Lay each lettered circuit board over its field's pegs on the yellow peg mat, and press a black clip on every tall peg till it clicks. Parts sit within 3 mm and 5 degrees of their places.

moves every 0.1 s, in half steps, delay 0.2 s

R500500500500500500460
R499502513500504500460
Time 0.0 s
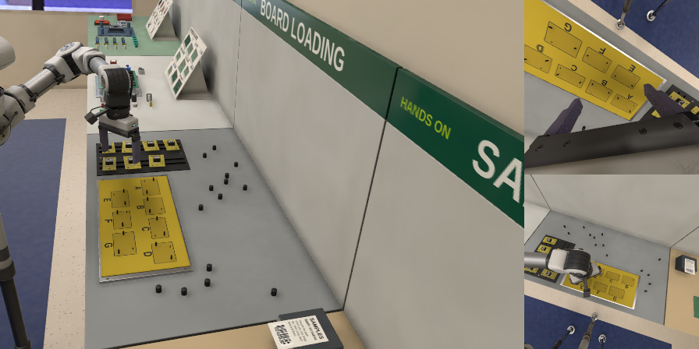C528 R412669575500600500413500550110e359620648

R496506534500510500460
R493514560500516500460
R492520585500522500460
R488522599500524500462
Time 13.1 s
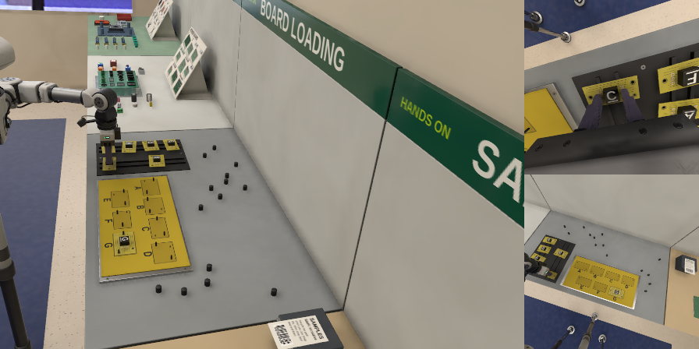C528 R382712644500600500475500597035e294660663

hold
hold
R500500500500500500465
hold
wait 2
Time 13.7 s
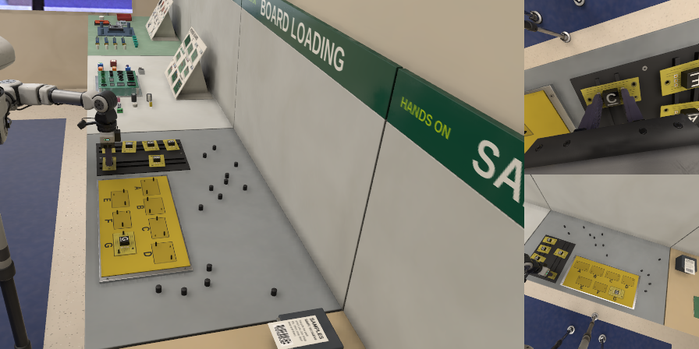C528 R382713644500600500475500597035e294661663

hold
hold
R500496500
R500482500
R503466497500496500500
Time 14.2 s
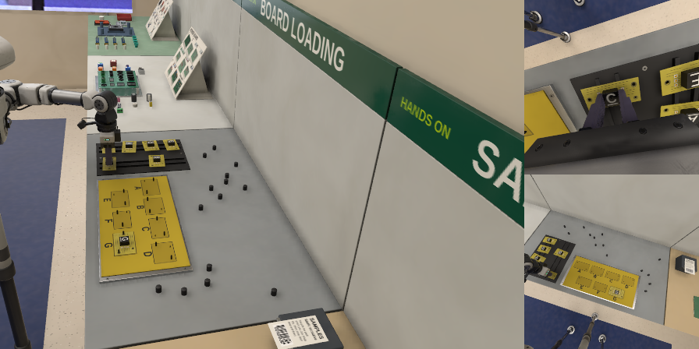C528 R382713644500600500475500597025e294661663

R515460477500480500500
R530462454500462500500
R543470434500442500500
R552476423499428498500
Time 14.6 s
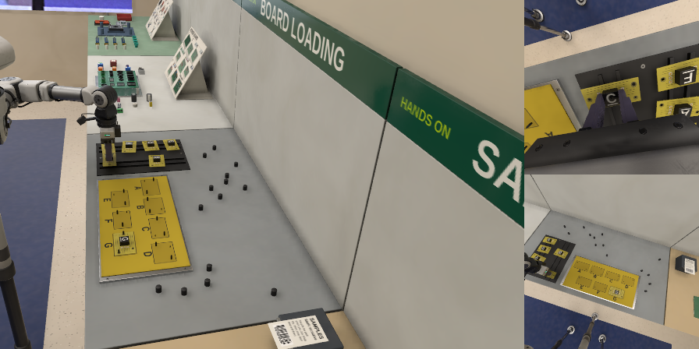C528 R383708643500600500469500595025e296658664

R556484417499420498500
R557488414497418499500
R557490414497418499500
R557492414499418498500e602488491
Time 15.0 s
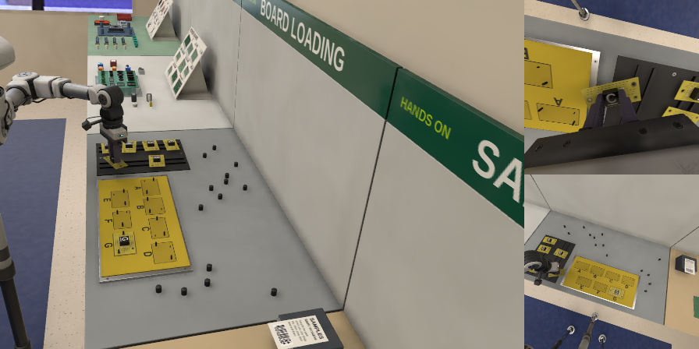C528 R393702628500600500429500571025e311654666

R555494415500418500500
R555494415500418500500
R555496415499420498500
R557498414499420498500
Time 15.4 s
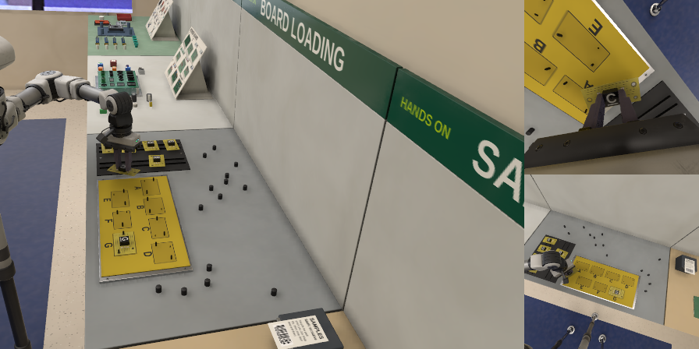C528 R404701610500600500402500521025e333650664

R557498414499418498500
R557498414499418498500
R555500415499418498500e590490449
R555502415499418498500e588496443
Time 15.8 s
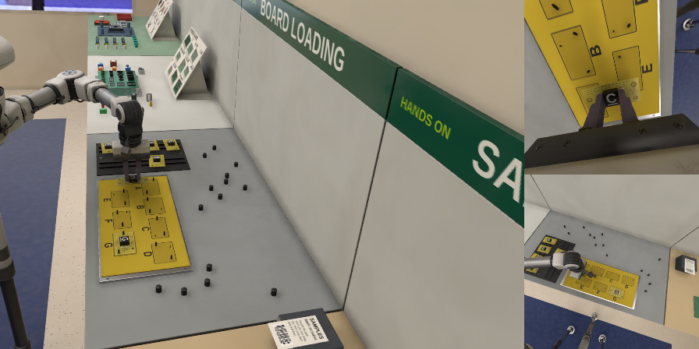C528 R416700593500600501407500464025e353646657

R555502415500420500500
R557504414499420498500
R557506414499418498500
R553508415499418498500
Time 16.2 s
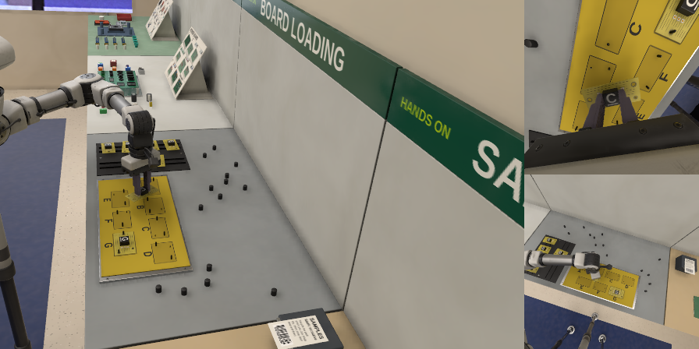C528 R427700576500600501441501419025e372644646

R549510426499420498500
R540512438499422498500
R529512457500436500500
R517510472500454500500
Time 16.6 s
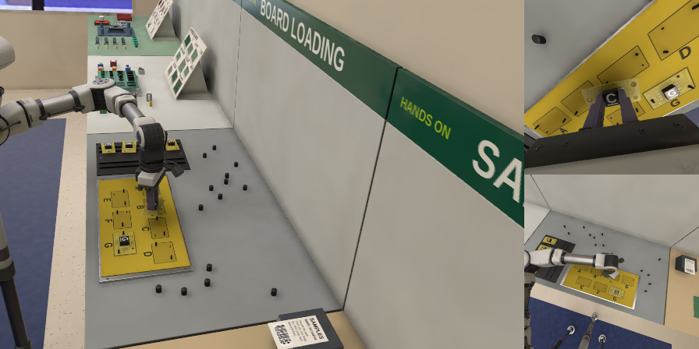C528 R439702559500600501494501400025e386643631

R508508488499476498500
hold
R500500500
hold
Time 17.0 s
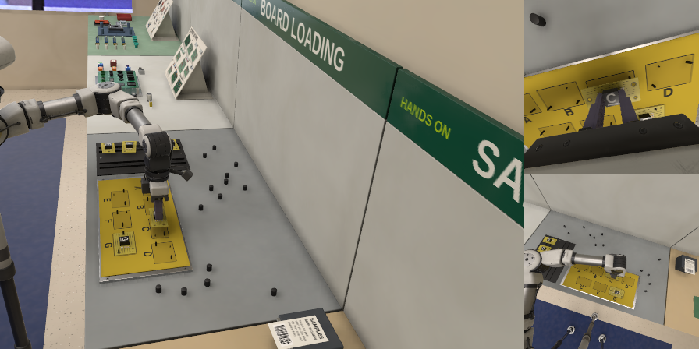C528 R443704552500600501529501404025e391643625

hold
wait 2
R501514502
R501528502
R498532501
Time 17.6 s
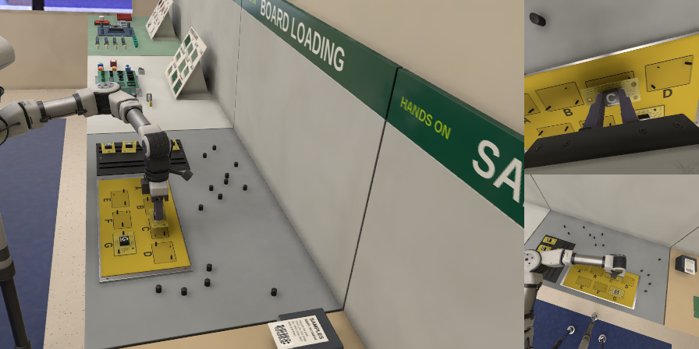C528 R443704552500600501529501404025e391643625

R500526500
R500522500
R500518500
R500516500
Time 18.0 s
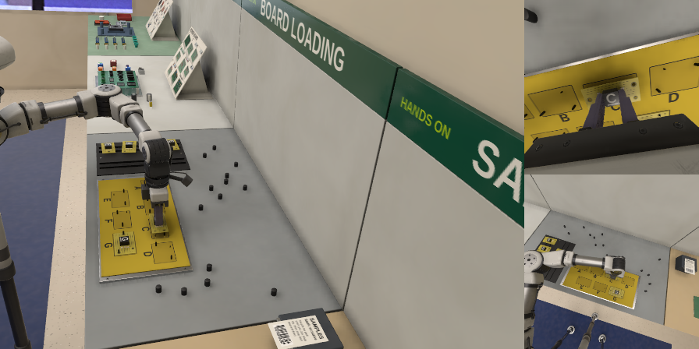C528 R443710552500600501529501404025e391646625

R500514500
hold
hold
R500502500500500500510
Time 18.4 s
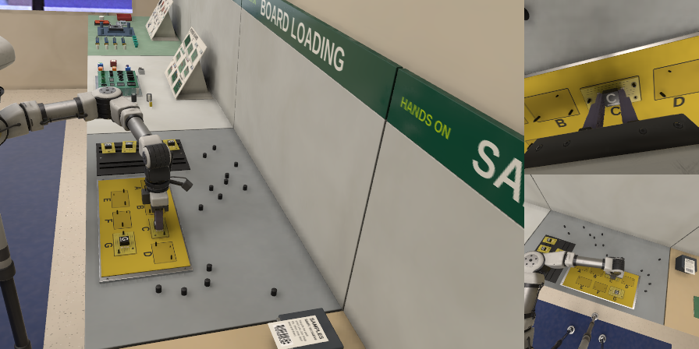C528 R443713552500600501529501404025e391647625

hold
hold
hold
hold
hold
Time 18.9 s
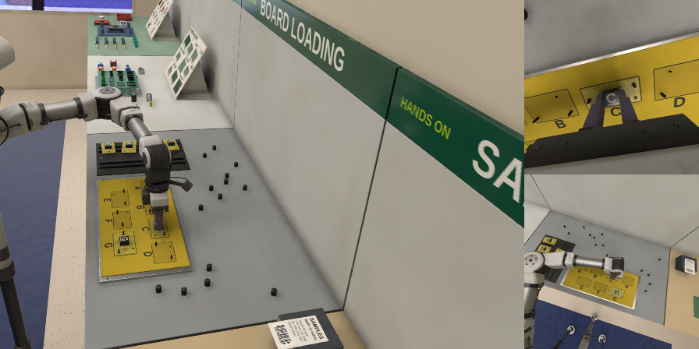C528 R443714552500600500529500404032e391648626

R500496500
R500482500
R500466504
R498452529
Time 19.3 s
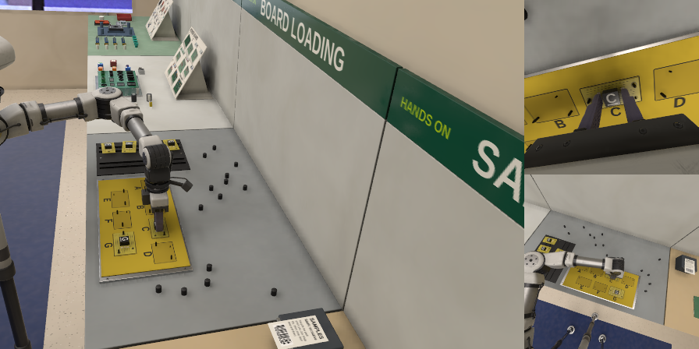C528 R443713552500600500529500404035e391648625

R494448558e470482539
R490454587
R489464607501498502500
R488472616
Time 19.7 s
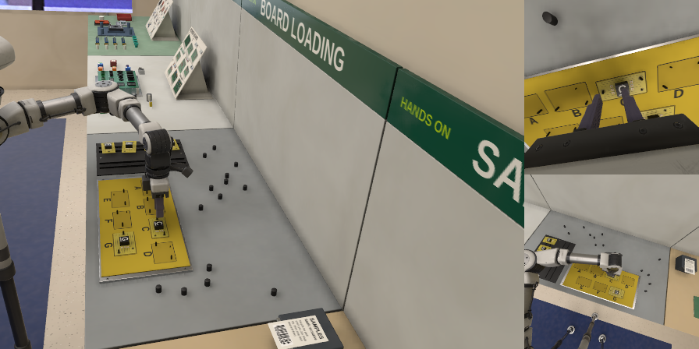C528 R442704560500600500529500404035e388644629

R487478618
R487484618
R490486619500498500500
R490488619
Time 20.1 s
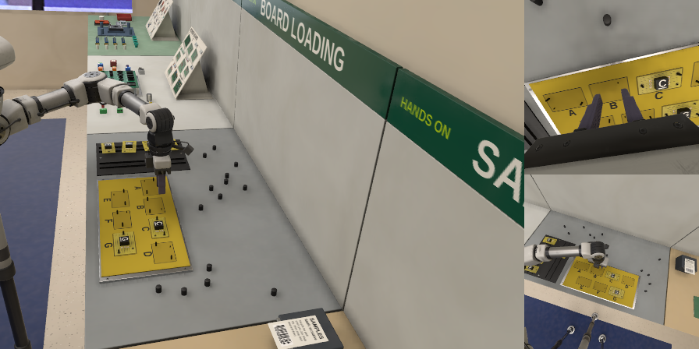C528 R440698583500600501530501404035e375641643

R488490620
R487492618
R487492618
R488494620500498500500
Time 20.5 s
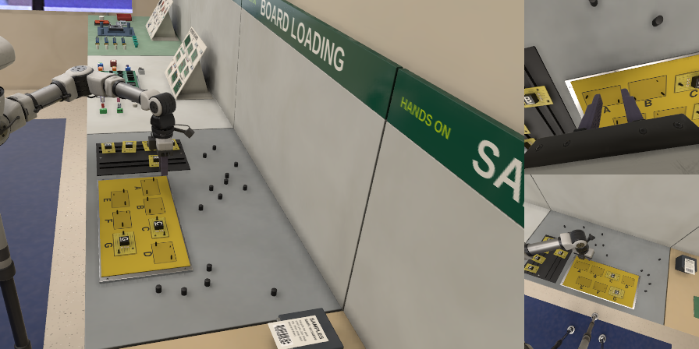C528 R437696608500600500530500405035e361640653

R488496620e449508524
R488498620e456508519
R487500618501498502500e465510515
R487500618
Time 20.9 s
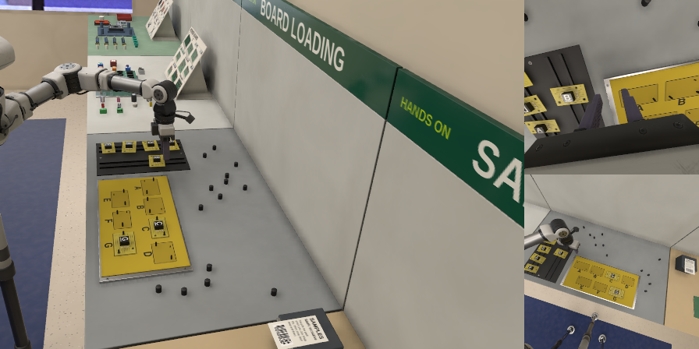C528 R434695632500600500531500405035e350641658

R489502618
R488504620
R488504620
R488506620502498499500
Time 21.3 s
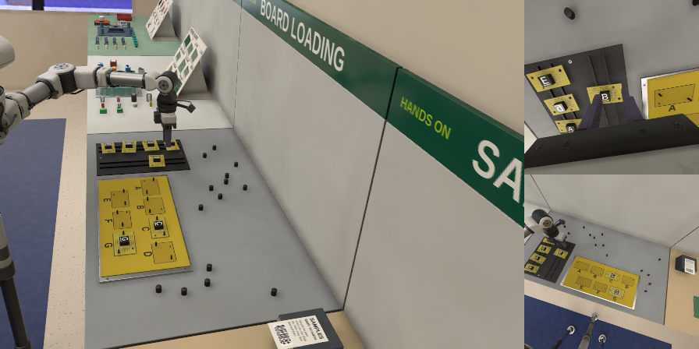C528 R432695657499600500532500405035e343642661

R488508616
R490512602500498500500
R492514586
R496514562
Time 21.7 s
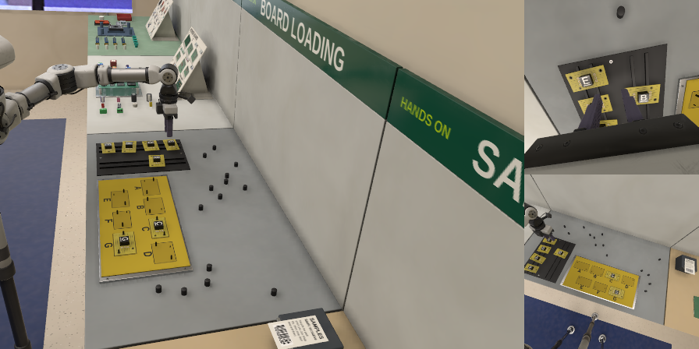C528 R429696681499600500533500406035e342643662

R498514539
R500508517
hold
R500500500
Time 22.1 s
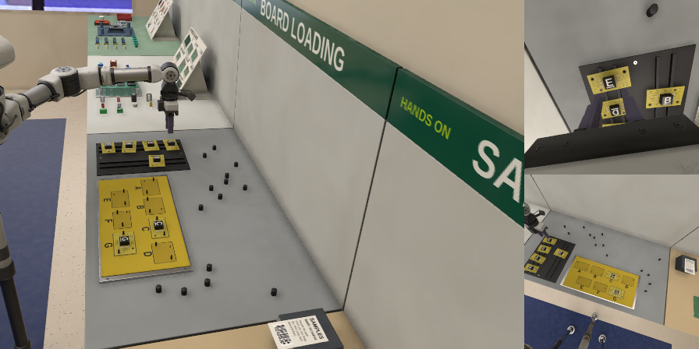C528 R428699692499600499533500406035e344645661

hold
hold
R505530502500498500500
R510558503
R510566503
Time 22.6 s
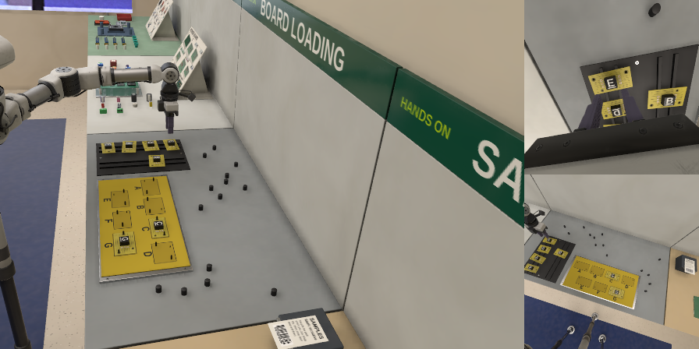C528 R428699693499600500533500406035e344645661

R504550500
R500532500
R500520500
R501510502
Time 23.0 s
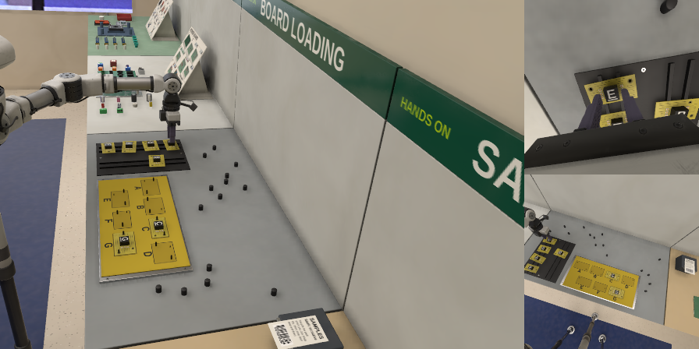C528 R430710693499600500534500406035e346651661

R500504500
hold
hold
R500500500500500500465
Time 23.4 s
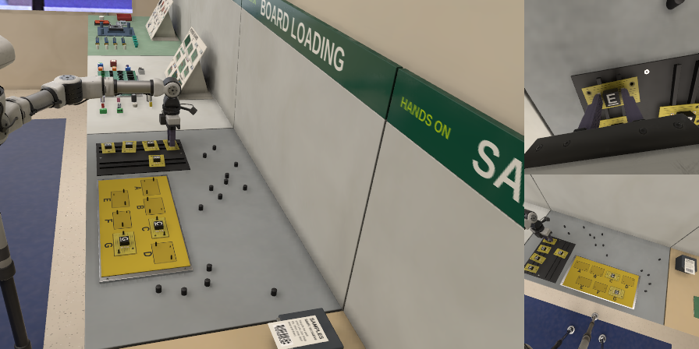C528 R430713693499600500534500406035e346652661

hold
hold
hold
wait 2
R500496500
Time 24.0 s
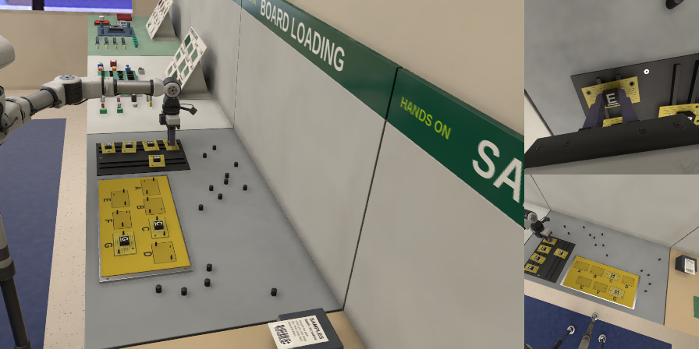C528 R430713693499600500534500406025e346652661

R500482500
R499466496
R492458473
R487460443
R481468417
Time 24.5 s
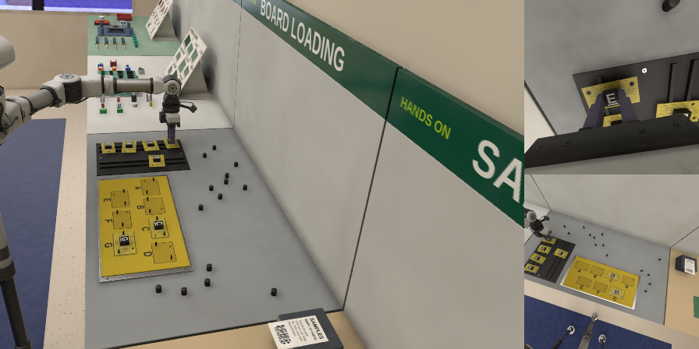C528 R429710693499600500534500406025e346650661

R478476402500502500500
R475484394
R474488392
R474490392498502501500e476500505
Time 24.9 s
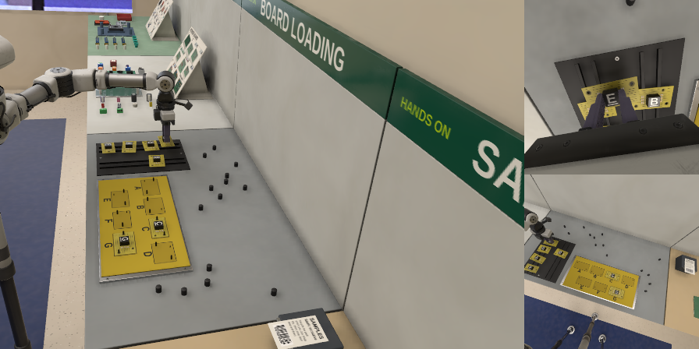C528 R426703678499600501534501406025e337646663

R476492392
R475494390
R476494392
R476498392500502500500
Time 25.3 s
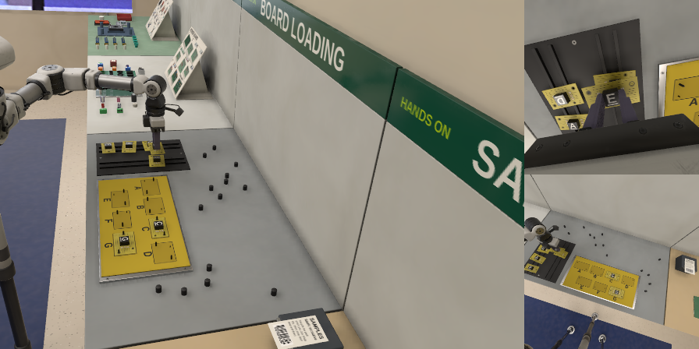C528 R421701656500600501532501405025e331645664

R476500392
R475502390
R476502392498502501500
R476502392e531500492
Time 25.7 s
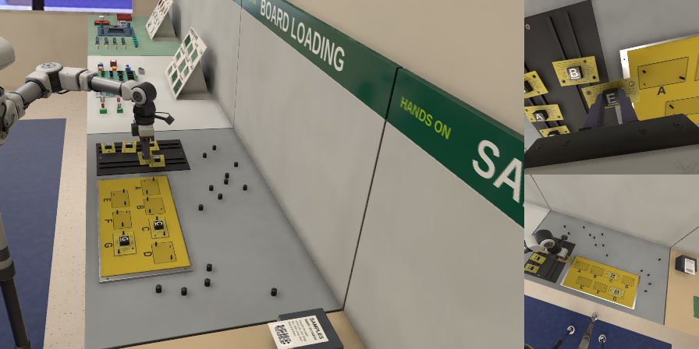C528 R416700634500600501532501405025e331644664

R476504392e536504493
R476506392
R477508393500502500500
R477512406
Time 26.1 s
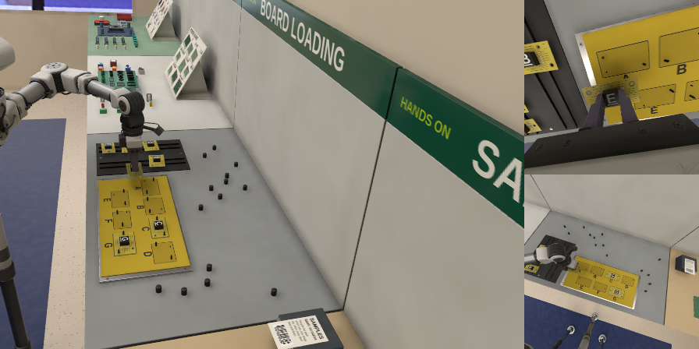C528 R411701612500600501531501405025e337643663

R482512424
R488512445497502499500
R493512464
R495510482
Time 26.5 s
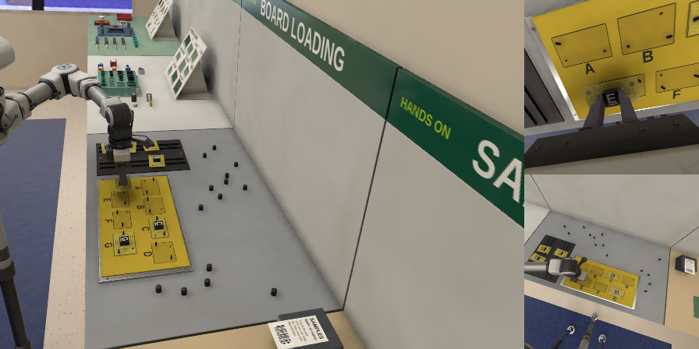C528 R406703592500600501530501405025e347642660

hold
hold
hold
hold
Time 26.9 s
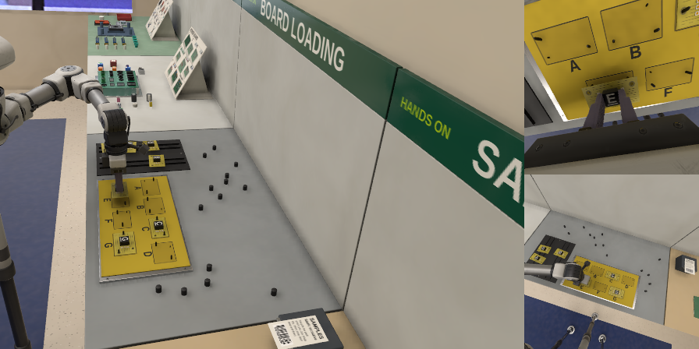C528 R405705587500600500529500404025e350643659

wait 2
R501512502499500503500
R501524502500500504500
R501528502
R500524500
R500520500
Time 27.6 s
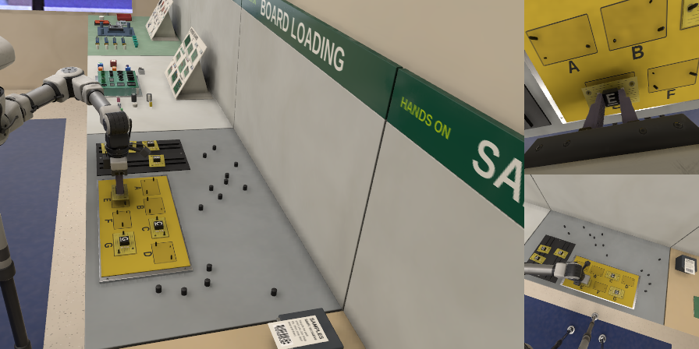C528 R406708588498600500529500404025e350644659

R500518500
R500516500
R500514500
R500510500
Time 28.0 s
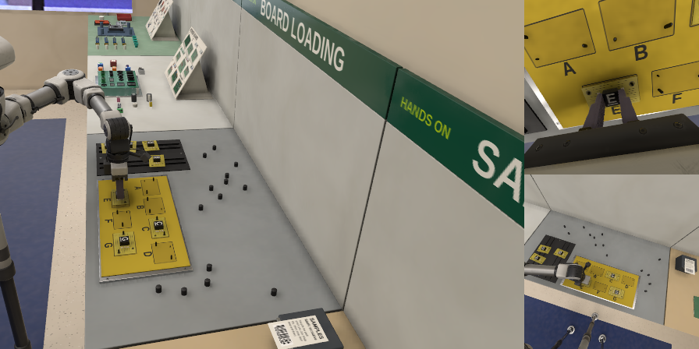C528 R405712588498600500529500404025e351646659

hold
hold
R500502500500500500510
hold
hold
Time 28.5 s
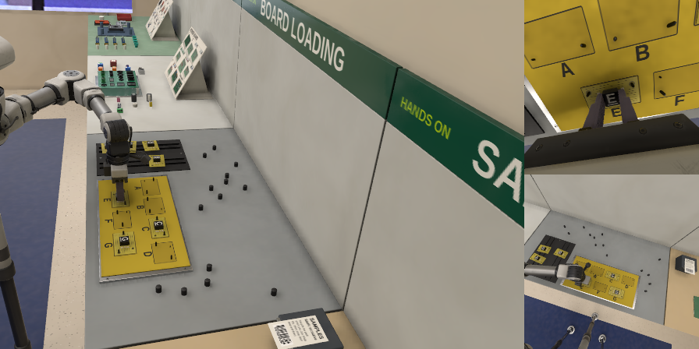C528 R405713588499600500529500404025e351647659

hold
R500490500
R500472500
R496458512e483484506
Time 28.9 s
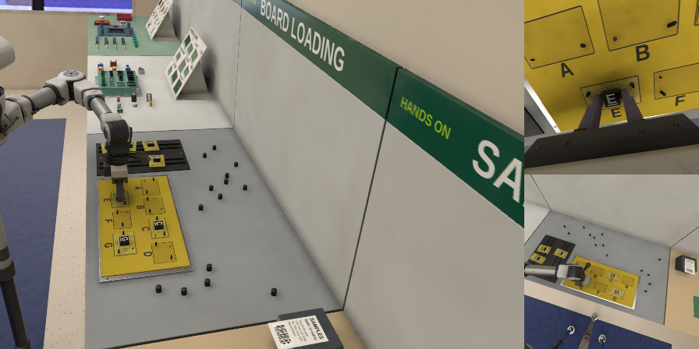C528 R405714588499600500529500404035e351647659

R487448533e462480512
R477450558e437484520
R469458580
R463468593
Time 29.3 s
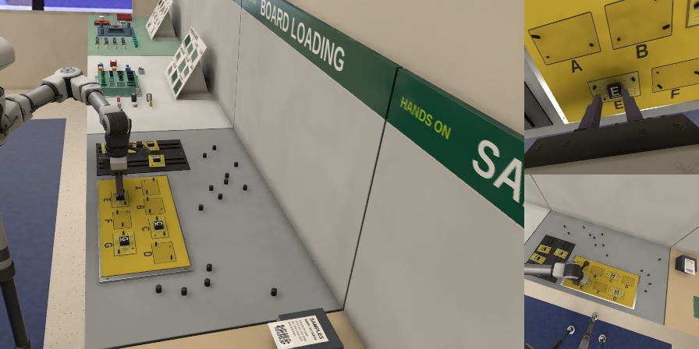C528 R404706590499600500529500404035e347644660

R459476599
R461482600500498500500
R461486600
R459488601
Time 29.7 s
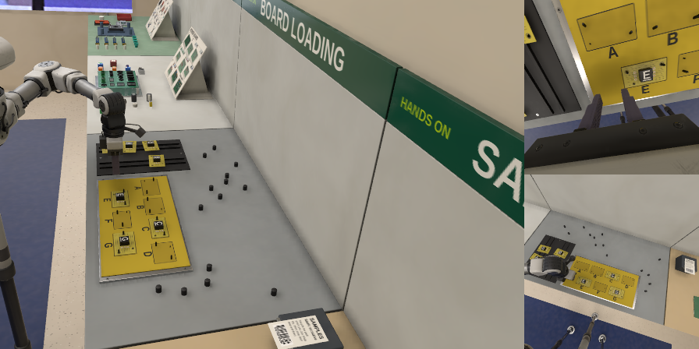C528 R397699608499600499529500404035e327642665

R459492601
R459494601
R459496601503498501500
R459498601e434514489
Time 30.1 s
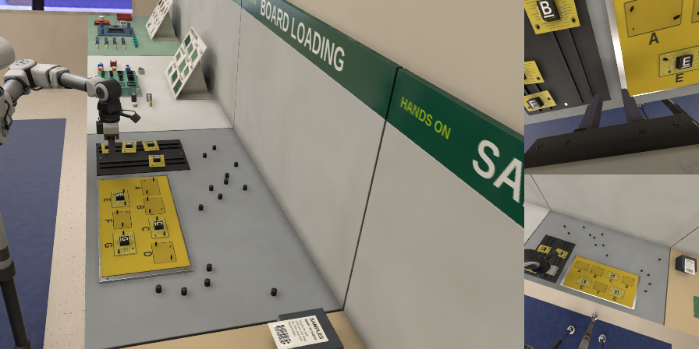C528 R389696629499600499530499405035e307643665

R461500600
R462502602
R459506601500498500500
R463508593
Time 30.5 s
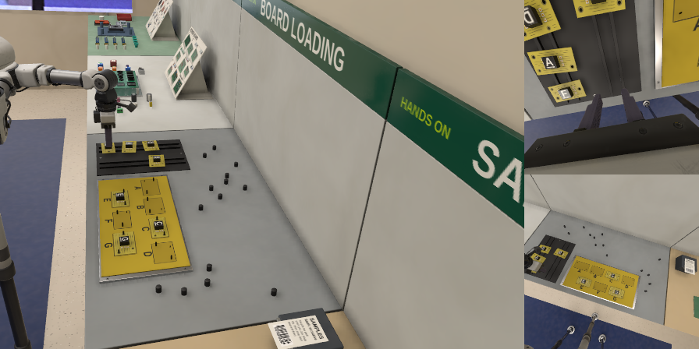C528 R381696650499600500531500405035e293646663

R467510583
R475512563502500499500
R484514542
R492510524
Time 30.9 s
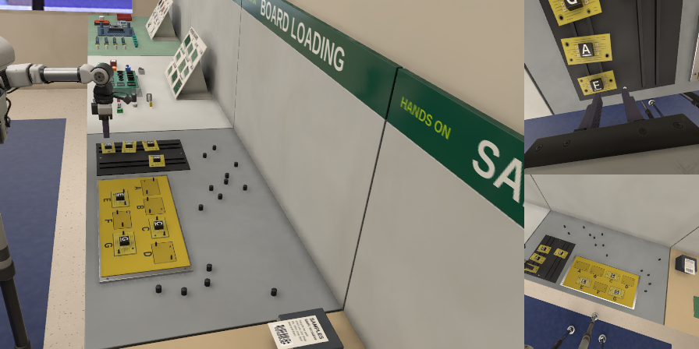C528 R373697669499600499532500405035e284647660

R497506510
hold
hold
hold
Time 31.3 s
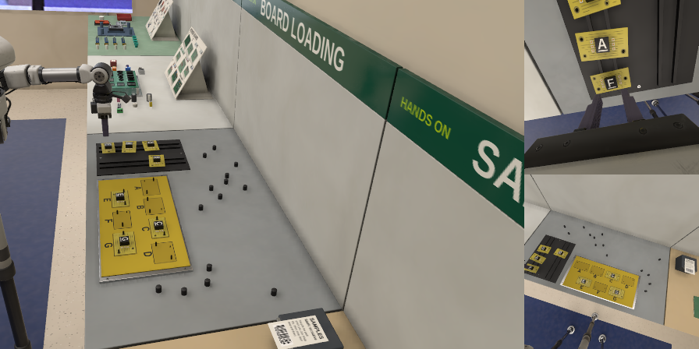C528 R371699675499600500532500405035e283649660

hold
R503506501
R507516502
R510534503
R507548502500498500500
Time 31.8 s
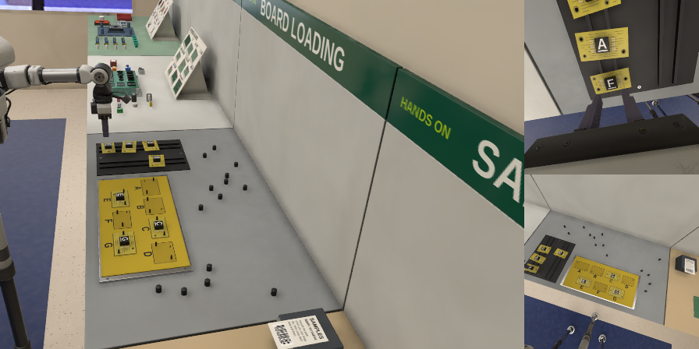C528 R371700675499600500532500405035e283649660

R503552501
R500544500
R500532500
R500520500
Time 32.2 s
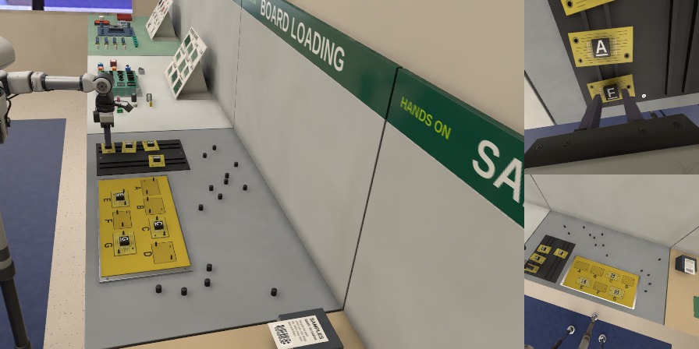C528 R372709675499600500532500405035e284653660

R500510500
hold
R500500500
hold
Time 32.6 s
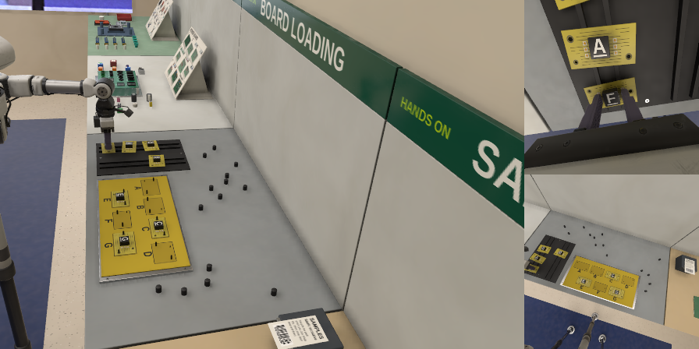C528 R372713675499600500532500405035e284655660

R500500500500500500465
hold
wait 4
R500496500
R500482500
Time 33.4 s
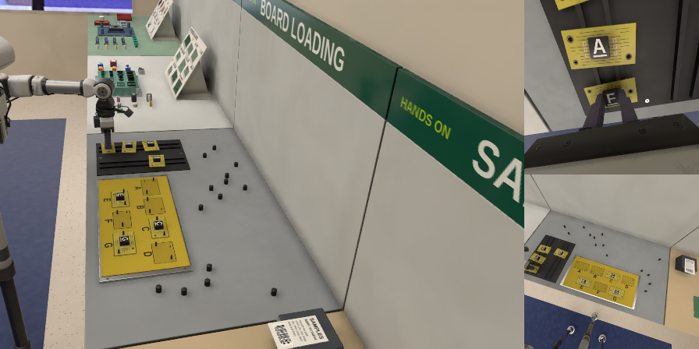C528 R372713675499600500532500405025e284655660

R500466496
R509458473
R521460443e510486505
R532468415500502500500e523492509
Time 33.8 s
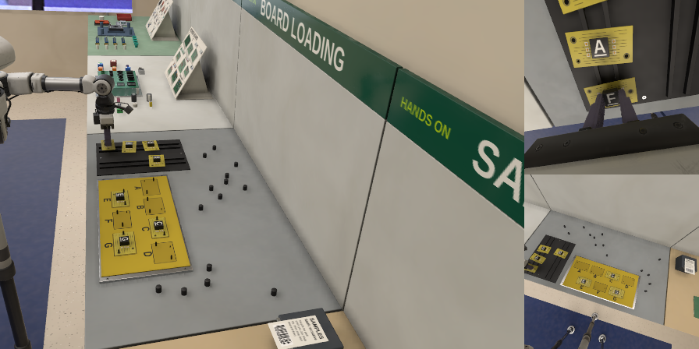C528 R372709674499600500532500405025e284653660

R535476401
R537482396
R539486393
R539490393
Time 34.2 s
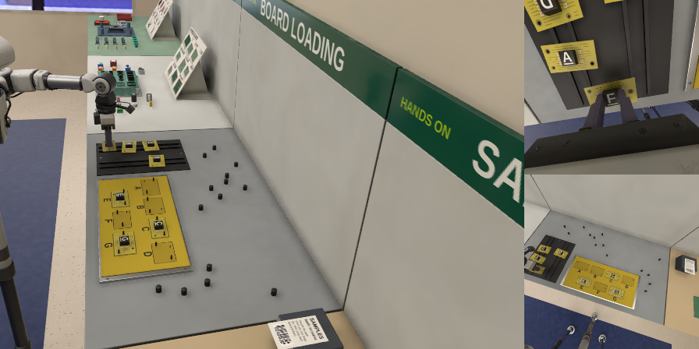C528 R379702657499600501532501405025e288651662

R538492391
R539494393499502498500
R540496393
R540496391
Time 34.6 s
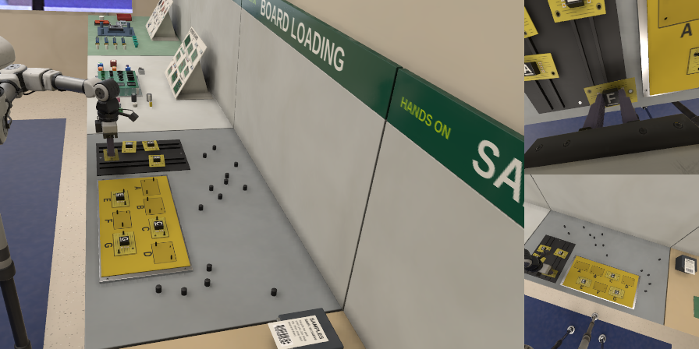C528 R387700635499600501532501405025e300648664

R538498391e601496500
R539498393
R539500393498502501500
R538500391
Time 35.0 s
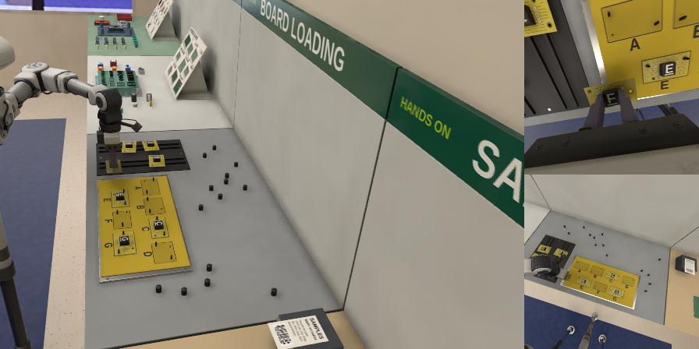C528 R394700613500600501531501405025e319645666

R538502391
R539502393
R539504393
R538506391499502498500e610500445
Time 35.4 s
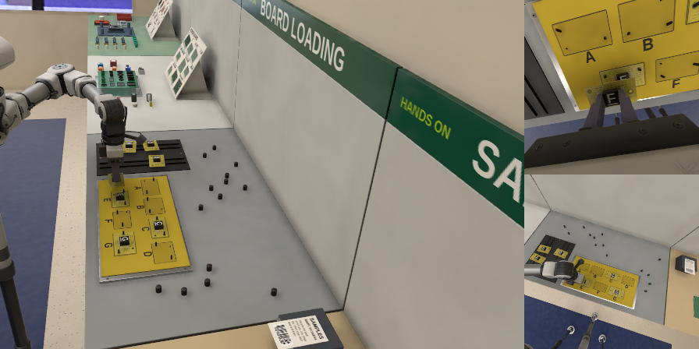C528 R402700591499600500530501405025e342643661

R539508393
R533512406
R528512423
R520514445
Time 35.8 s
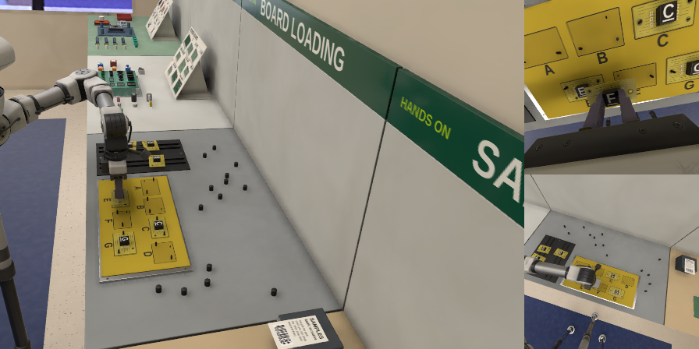C528 R410701569500600500529501404025e365642650

R512512465
R506508483
hold
hold
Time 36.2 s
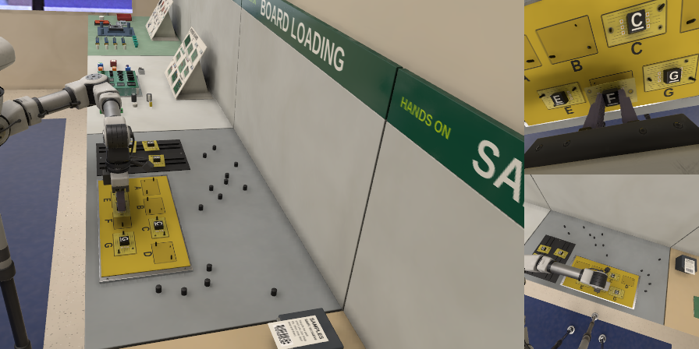C528 R414704559500600500529500404025e377642642

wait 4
R498516501500502500500
R499530503
R499534503
R500526500
